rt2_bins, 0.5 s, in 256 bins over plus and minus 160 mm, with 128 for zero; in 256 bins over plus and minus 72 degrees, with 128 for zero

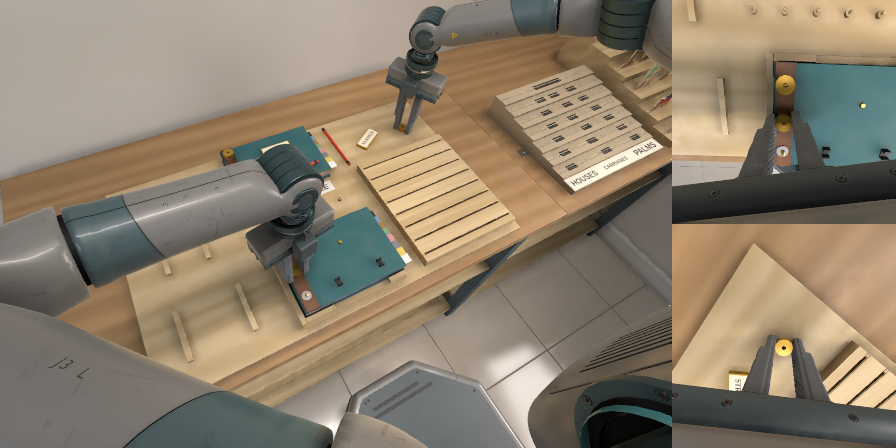R 735 -231 23, 0 0 -100, -87 -49 0, 23. L 462 206 76, 0 0 -100, 17 -99 0, 22. Base. Camera 190 310 695, 45 -30 -84, -47 -88 6

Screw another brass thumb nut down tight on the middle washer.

0 128 128 128 128 128 128 255 128 127 128 128 128 128 191 128 128 128
